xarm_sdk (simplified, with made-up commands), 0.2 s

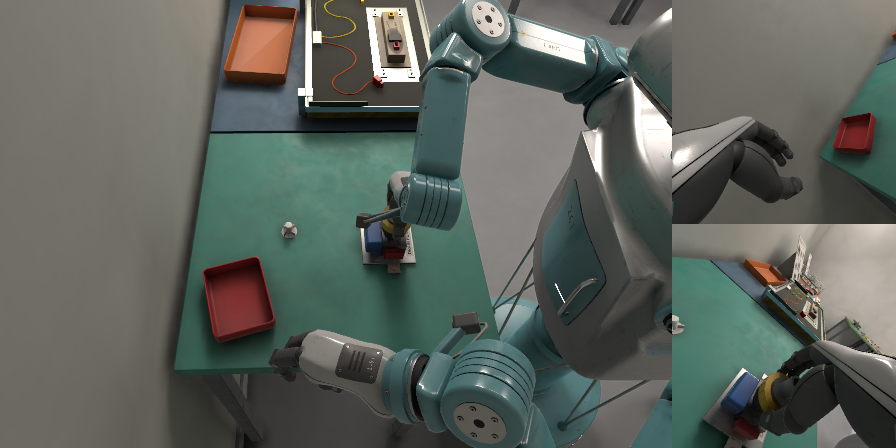R 464 -43 85, 0 -1 -100, 0 -100 1, 49, tips 15 13 125, 24 77 126, 7 77 125. L 593 276 218, 34 -4 -94, -91 26 -34, 26, tips 15 -26 124, 24 -67 125, 7 -67 125. Base. Camera 572 425 767, 0 -55 -84, -100 -4 3
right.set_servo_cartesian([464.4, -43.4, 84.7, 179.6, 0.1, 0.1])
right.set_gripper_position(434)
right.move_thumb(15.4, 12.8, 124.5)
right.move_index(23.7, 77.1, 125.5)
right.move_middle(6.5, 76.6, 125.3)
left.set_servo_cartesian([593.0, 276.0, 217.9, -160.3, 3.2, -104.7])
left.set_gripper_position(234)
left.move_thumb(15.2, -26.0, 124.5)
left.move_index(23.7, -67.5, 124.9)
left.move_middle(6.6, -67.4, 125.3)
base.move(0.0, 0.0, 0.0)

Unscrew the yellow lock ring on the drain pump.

right.set_servo_cartesian([464.5, -42.6, 84.5, 179.6, 0.1, 0.6])
right.set_gripper_position(277)
right.move_thumb(18.9, 54.8, 112.0)
right.move_index(21.7, 58.5, 121.0)
right.move_middle(5.5, 58.6, 118.9)
left.set_servo_cartesian([593.0, 276.2, 217.9, -160.3, 3.2, -104.7])
left.set_gripper_position(238)
left.move_thumb(15.3, -25.6, 124.6)
left.move_index(23.6, -67.5, 124.9)
left.move_middle(6.5, -67.6, 125.4)
